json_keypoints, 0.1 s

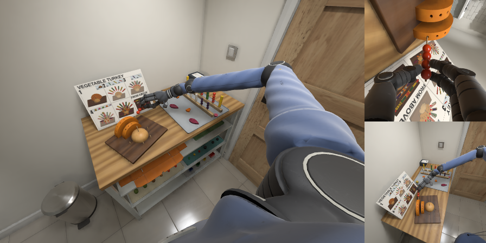R 896 -203 111, 35 87 -36, -20 44 87, 12, tips 0 -18 176, 15 18 178, -15 17 177. Base. Camera 128 -50 665, 62 -37 -69, -51 -86 0
{"arm": {"points": [853.5, -306.5, 153.8, 898.9, -209.7, 96.9, 892.3, -195.4, 125.3], "thumb": [0.0, -17.7, 175.8], "index": [15.2, 17.8, 177.6], "middle": [-15.2, 16.7, 177.3]}, "base": [0.0, 0.0, 0.000]}

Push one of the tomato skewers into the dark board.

{"arm": {"points": [851.1, -303.2, 151.2, 895.3, -203.8, 99.7, 891.2, -194.9, 117.3], "thumb": [0.0, 4.0, 165.2], "index": [15.2, -0.7, 170.1], "middle": [-15.2, 0.3, 170.4]}}
